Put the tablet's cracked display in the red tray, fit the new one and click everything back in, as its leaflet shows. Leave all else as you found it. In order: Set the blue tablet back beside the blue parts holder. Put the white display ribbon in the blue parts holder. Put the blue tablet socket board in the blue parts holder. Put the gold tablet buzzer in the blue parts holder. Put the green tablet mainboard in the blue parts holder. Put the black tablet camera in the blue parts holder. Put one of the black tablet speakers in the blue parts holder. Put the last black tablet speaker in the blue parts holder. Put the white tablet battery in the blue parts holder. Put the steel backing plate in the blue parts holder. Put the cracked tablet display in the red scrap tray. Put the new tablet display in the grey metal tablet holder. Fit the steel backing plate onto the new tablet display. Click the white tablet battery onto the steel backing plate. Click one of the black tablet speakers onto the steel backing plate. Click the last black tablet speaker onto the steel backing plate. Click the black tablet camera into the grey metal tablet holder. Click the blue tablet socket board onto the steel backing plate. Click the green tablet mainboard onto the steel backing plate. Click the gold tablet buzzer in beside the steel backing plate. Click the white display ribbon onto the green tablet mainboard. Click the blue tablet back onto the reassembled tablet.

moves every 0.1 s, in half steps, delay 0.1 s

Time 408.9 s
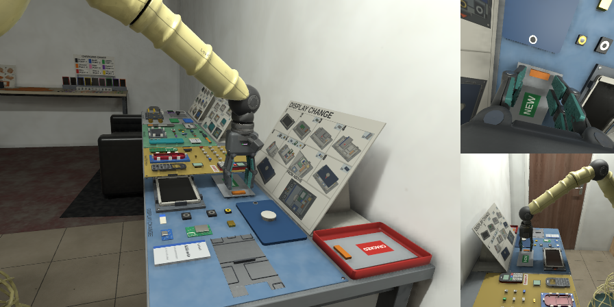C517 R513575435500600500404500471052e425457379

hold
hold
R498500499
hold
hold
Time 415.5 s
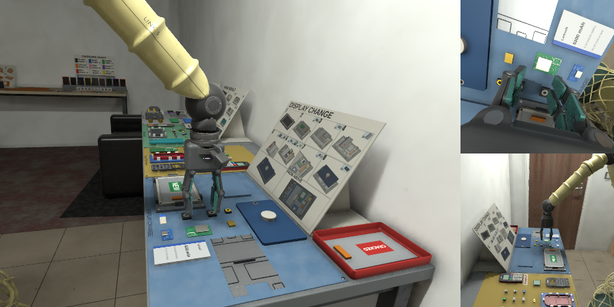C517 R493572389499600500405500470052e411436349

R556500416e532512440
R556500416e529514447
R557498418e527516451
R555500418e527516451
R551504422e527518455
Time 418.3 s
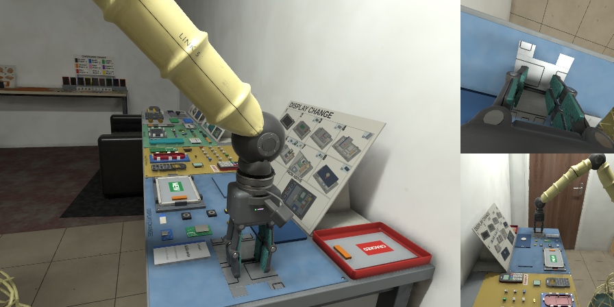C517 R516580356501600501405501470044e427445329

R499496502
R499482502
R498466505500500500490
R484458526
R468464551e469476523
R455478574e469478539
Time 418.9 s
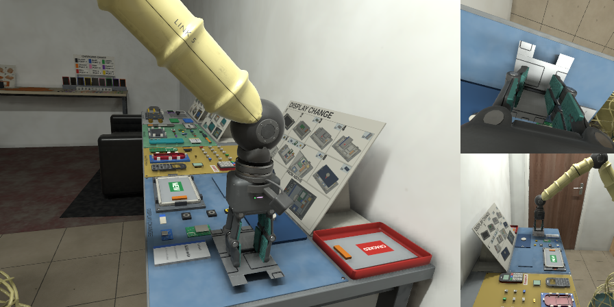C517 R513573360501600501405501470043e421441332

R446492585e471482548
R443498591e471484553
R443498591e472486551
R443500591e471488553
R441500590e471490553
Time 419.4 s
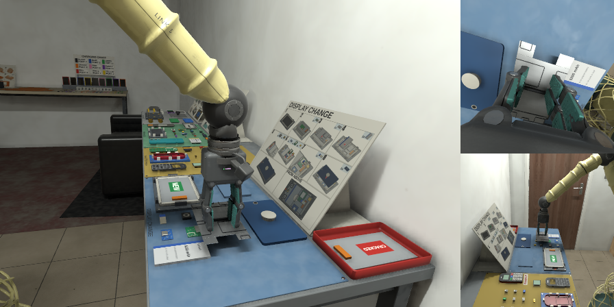C517 R497572386501600501405501470043e413437347

R444498589e472490551
R444498589e472492551
R443500591e470496552
R444500589e470498552
R444498589e470498552
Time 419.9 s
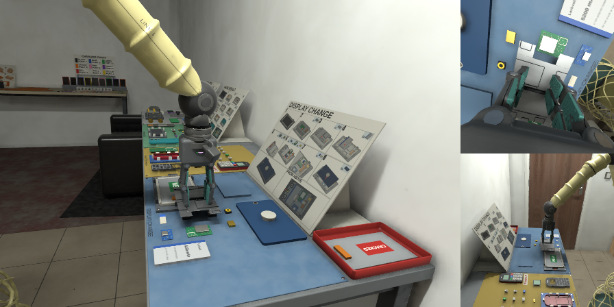C517 R483572408501600501405501470043e404435363

R445498587e471500548
R452502577e476502544
R460506563e482504536
R475512539e499506517
R487516518e513506501
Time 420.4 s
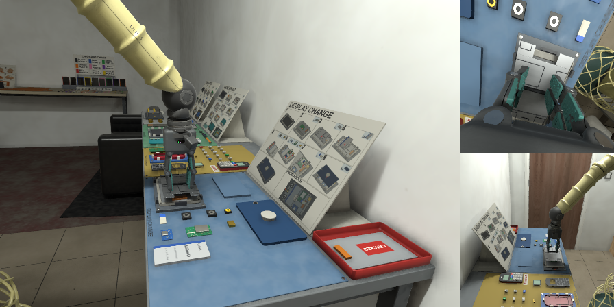C517 R469573429501600501405501470043e398435374

R498512505e514504493
hold
hold
hold
hold
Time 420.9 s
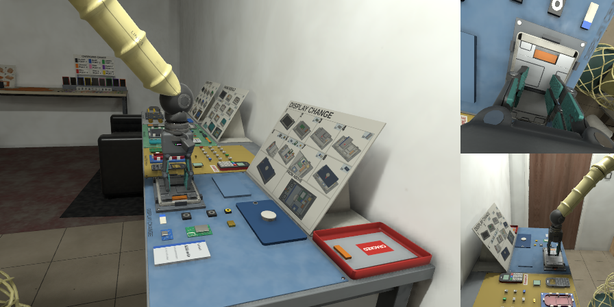C517 R469575429501600501405501470043e399436373

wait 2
R500504500
R500508500
R500510500
R500508500
R500508500
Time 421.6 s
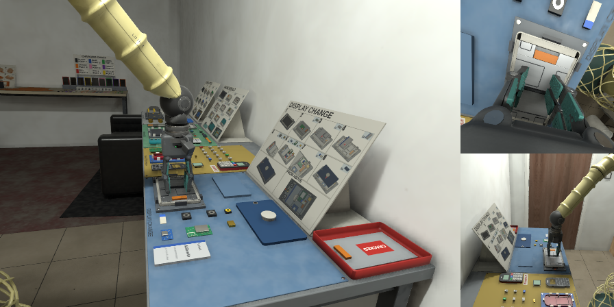C517 R469577429501600501405501470043e400437374

R500510500
R500514500
R500520500
hold
hold
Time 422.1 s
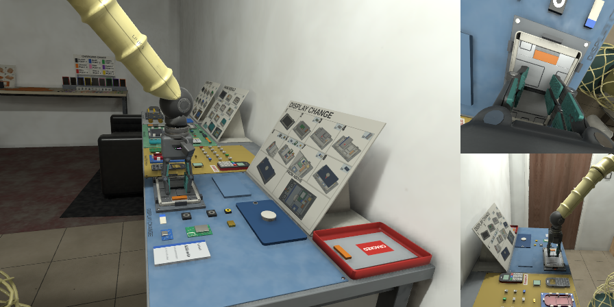C517 R469577429500600502405501470043e401437374

R500510500
R500506500
R500504500
hold
hold
R500500500500500500500
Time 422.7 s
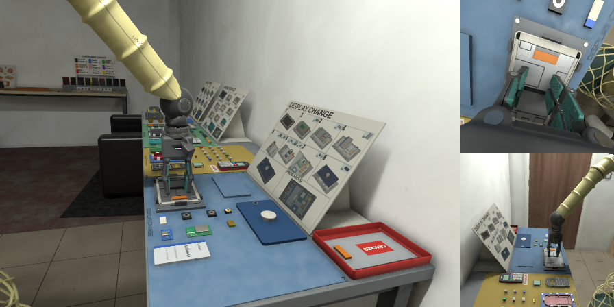C517 R469577429500600502405501470043e401437374

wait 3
R500500500500500500540
R500500500500500500540
R500500500500500500540
R500500500500500500540
R500500500500500500529
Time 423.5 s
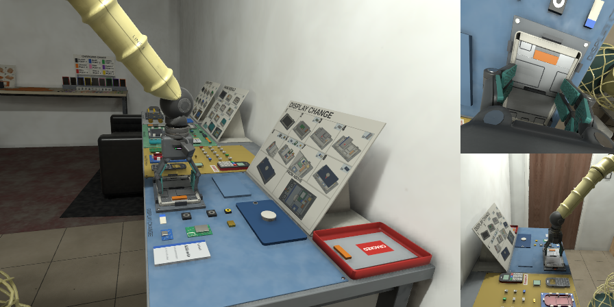C517 R469577429500600502405501470098e401437374

hold
hold
hold
R500496500
R500490496
R502486486
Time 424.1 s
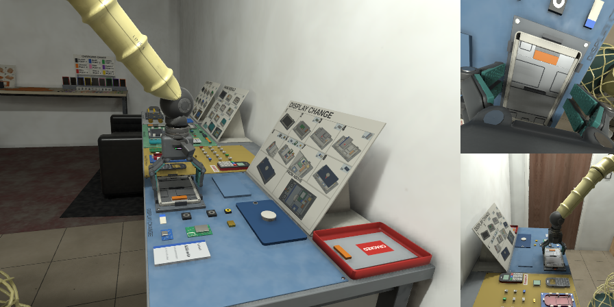C517 R469577429500600502405501470112e400437373

R508488464
R511494441
R517498420
R519500410e511490443
R519502405e512490440
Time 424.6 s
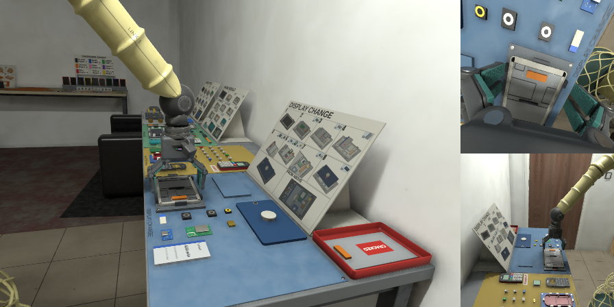C517 R472575414500600502405501470112e402434362

R519502405497500501500e511492443
R519500405e510492445
R519502405e508494444
R519502405e508496444
R519502405e508498444
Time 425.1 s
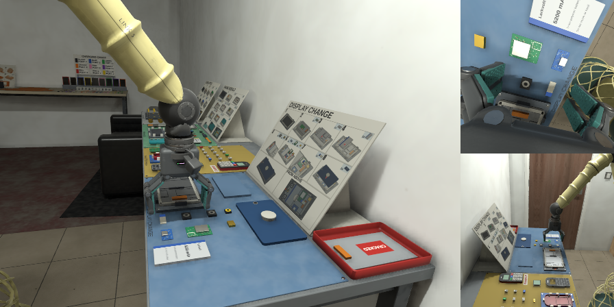C517 R478575388500600502405500470112e405432345

R521502406e507498446
R519506414e508502453
R515514430e512506464
R509522451e515508481
R503524479e516508499
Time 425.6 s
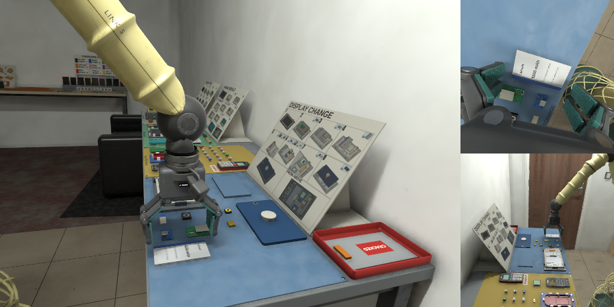C517 R483578366500600502405500470112e408433332

R500520496e512508508
R499510502e506504507
Re501502503
hold
hold
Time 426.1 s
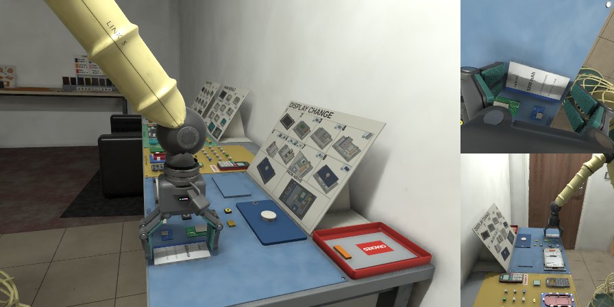C517 R483581364500600501405500470112e410434333

hold
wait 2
R502506501
R502512501
R502514501
R500510500
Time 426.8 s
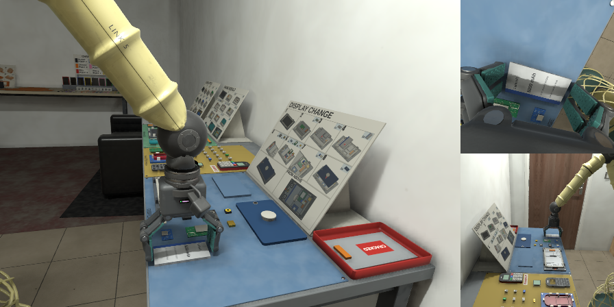C517 R484583364500600501405500470112e411435334

R500506500
hold
hold
hold
R498498499498500499487
hold
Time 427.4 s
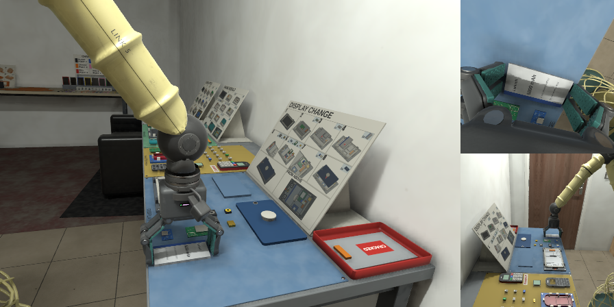C517 R484584364500600501405500470112e411435334

R499500502500500500500
hold
R500492500
R500476500
R497462512500500500490
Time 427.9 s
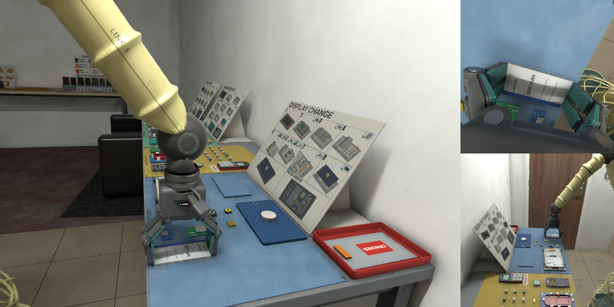C517 R483583364500600500405500470106e410434334

R491456533
R486466560e477488527
R481484584e487496543
R479496594e492500556
R477500597e493502558
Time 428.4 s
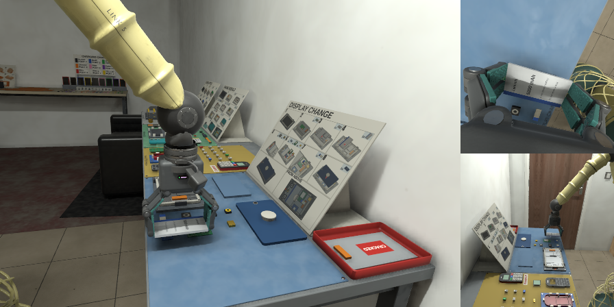C517 R480575379500600500405500470106e404431344

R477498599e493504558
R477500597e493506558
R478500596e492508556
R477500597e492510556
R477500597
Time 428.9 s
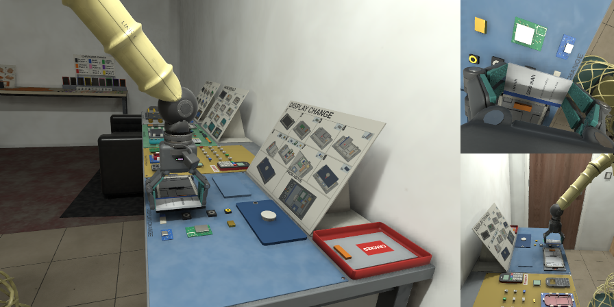C517 R473575408500600500404500470106e401433361

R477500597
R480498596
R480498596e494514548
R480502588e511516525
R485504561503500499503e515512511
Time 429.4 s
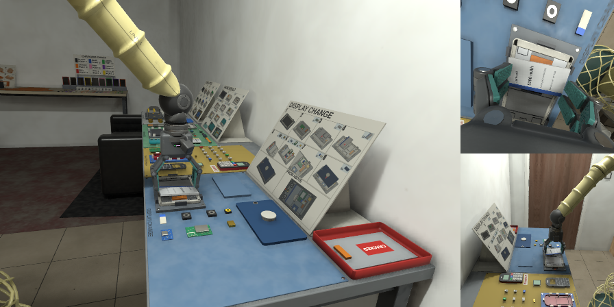C517 R468575432500600500405500470096e400437375

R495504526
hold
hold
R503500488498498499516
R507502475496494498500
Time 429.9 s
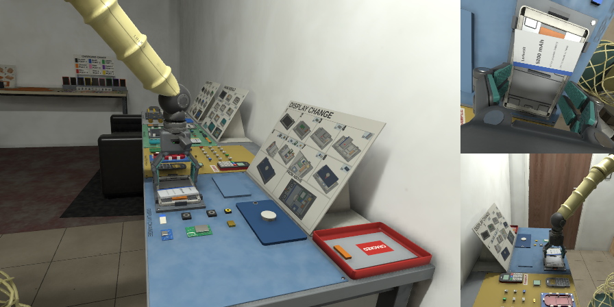C517 R466576437501600501405501470103e400438376

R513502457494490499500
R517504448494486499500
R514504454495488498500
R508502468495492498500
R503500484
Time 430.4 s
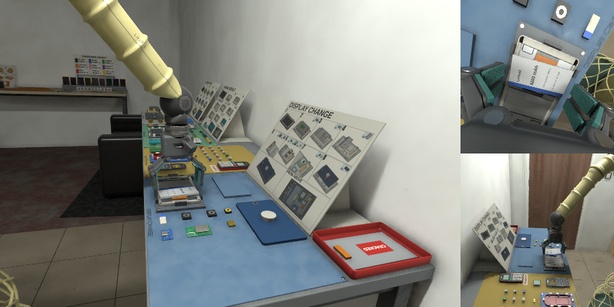C517 R470577426502600496408501461112e401437372

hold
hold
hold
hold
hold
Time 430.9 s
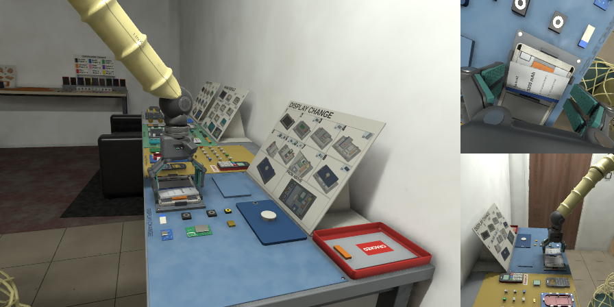C517 R470577425503600495408501460112e401437372

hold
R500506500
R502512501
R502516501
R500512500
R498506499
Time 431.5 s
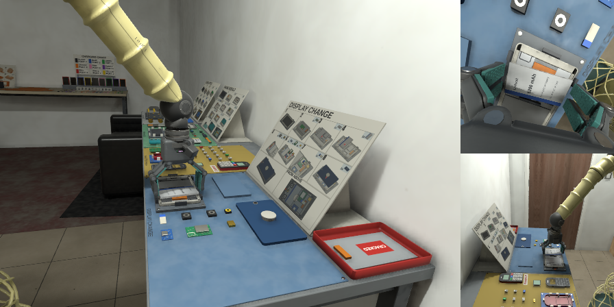C517 R470580425503600495408500460112e402438373

R500502500
hold
hold
R500500500500498500487
Re505500494
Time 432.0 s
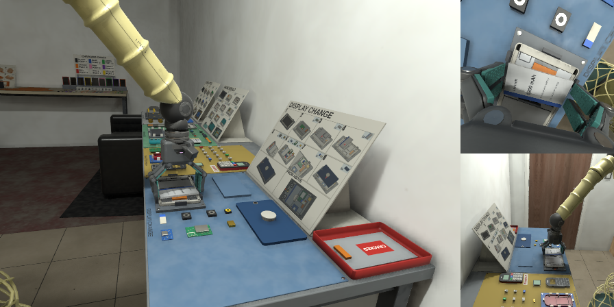C517 R470580425503600495409500460111e403438374

hold
hold
R499496502
R498484504500502500500
R497474512502504501490
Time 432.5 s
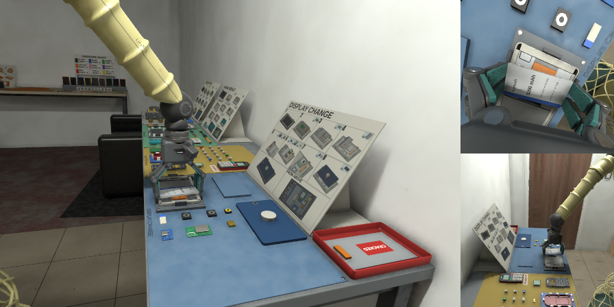C517 R470578425503600495408500460106e402438373

R488476536504508502500
R482486560505512502500
R480498568506512501500e503508517
R481504562508510502500e523512497
R488512536505508502500e525512494
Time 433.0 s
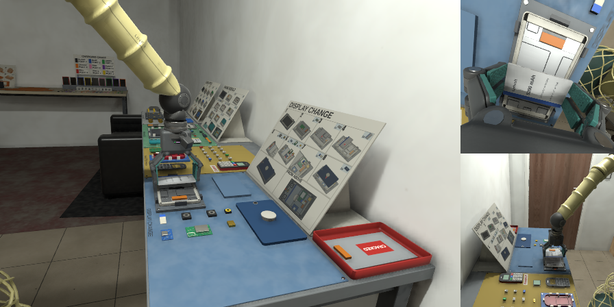C517 R466576439501600499405501469106e402438376

R495518515504504502500
R499512506
hold
hold
hold
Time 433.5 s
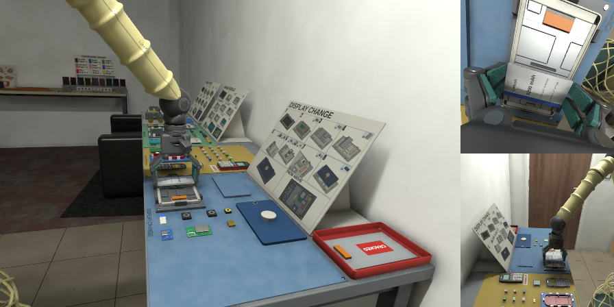C517 R465578441500600501405501470106e404440376

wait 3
R499504502
R499508502
R500510500
R498508499
R498508499
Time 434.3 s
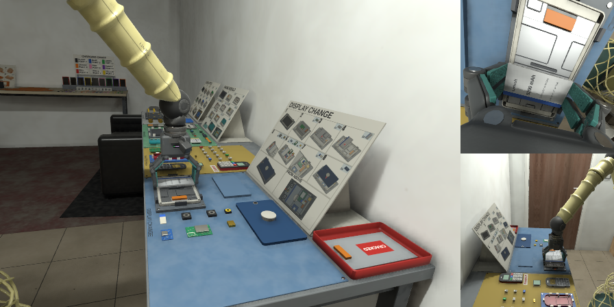C517 R465580441500600501405501470106e405441377

R499506502
hold
hold
R500500500
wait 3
R500500500500500500510
hold
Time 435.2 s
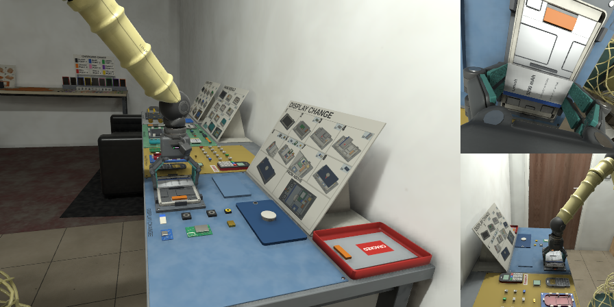C517 R465581441500600501405501470106e405441377

hold
hold
hold
R500490500
R500480500
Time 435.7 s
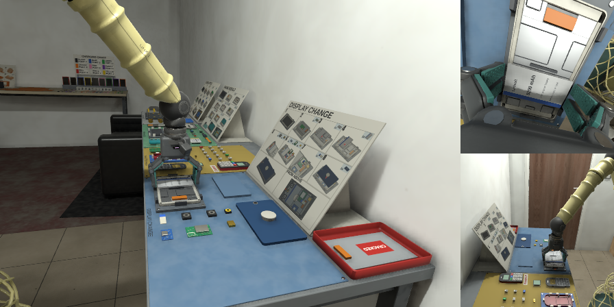C517 R465579441500600501405501470112e405441377

R500472500
R500470500
R500478500
hold
hold
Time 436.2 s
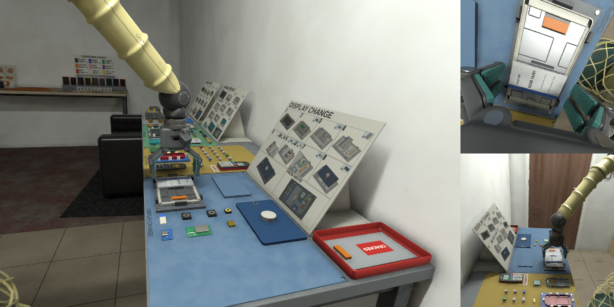C517 R465574441500600501405501470112e402438375

R499502502502500501460
R499504502502500501460
R500504500500500500460
R500506500500500500460
R500504500500500500460
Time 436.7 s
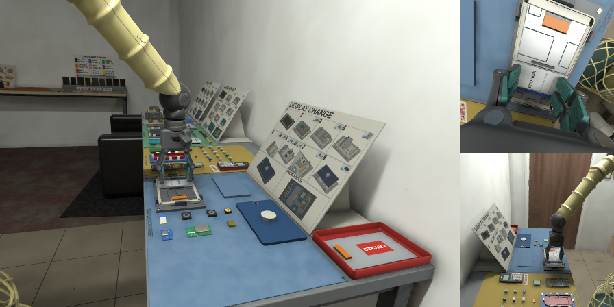C517 R465575441500600502405501470057e403439375

R500506500500500500470
R500508500
R497510501
R498516499
R500520500
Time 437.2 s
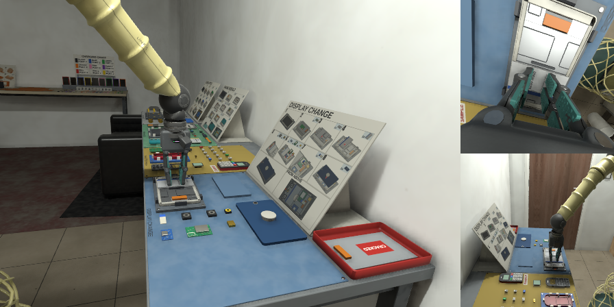C517 R465576441500600501405501470027e403439375

hold
hold
R500512500
R500504500
hold
hold
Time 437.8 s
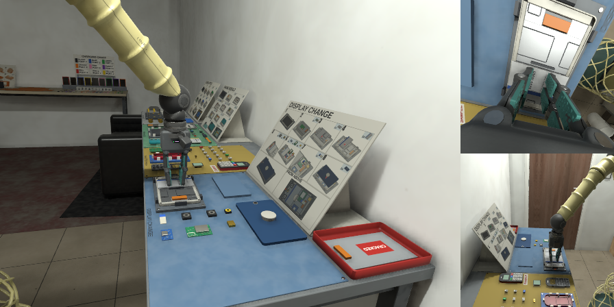C517 R465576441500600501405501470027e403439375

R500492500
R502482496500500500500e498492486
R507476475496500498500e493488481
R516480450493500497500
R526486428488500497500
R531492413485500495500
